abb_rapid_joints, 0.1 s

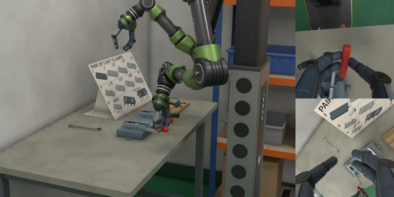R joints -15 6 131 22 -87 152, 506 -57 1168, 24 9 -97, -62 -75 -23, 27, tips 0 -23 146, 12 22 146, -12 21 146. L joints -44 -33 117 -32 -105 -57, 209 170 880, 0 -4 -100, 15 99 -4, 8, tips 0 13 144, 12 -12 147, -12 -13 146. Torso joints 772. Base. Camera -480 1904 1549, 38 -88 -28, -92 -40 0
T_ROB_R: MoveAbsJ [-15.4,6.1,130.5,22.2,-86.8,152.1], vmax, fine, tool0;
T_ROB_R: g_MoveTo 27.4;
T_ROB_R: Set_thumb [0.0,-23.0,145.6];
T_ROB_R: Set_index [11.5,21.5,146.4];
T_ROB_R: Set_middle [-11.5,21.5,146.2];
T_ROB_L: MoveAbsJ [-44.1,-33.3,117.3,-31.7,-105.3,-57.3], vmax, fine, tool0;
T_ROB_L: g_MoveTo 8.1;
T_ROB_L: Set_thumb [0.0,12.9,144.5];
T_ROB_L: Set_index [11.5,-11.7,146.6];
T_ROB_L: Set_middle [-11.5,-12.9,146.2];
Set_torso [771.5];
Set_base [0.0,0.0,0.0];

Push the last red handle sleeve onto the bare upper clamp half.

T_ROB_R: MoveAbsJ [-15.4,6.1,130.6,22.2,-86.8,152.1], vmax, fine, tool0;
T_ROB_R: g_MoveTo 27.3;
T_ROB_R: Set_thumb [0.0,-22.9,145.6];
T_ROB_R: Set_index [11.5,21.4,146.3];
T_ROB_R: Set_middle [-11.5,20.7,146.2];
T_ROB_L: MoveAbsJ [-52.2,-33.2,114.0,-27.2,-105.6,-49.2], vmax, fine, tool0;
T_ROB_L: g_MoveTo 0.0;
T_ROB_L: Set_thumb [0.0,-6.8,135.3];
T_ROB_L: Set_index [11.5,5.1,139.1];
T_ROB_L: Set_middle [-11.5,2.7,139.7];
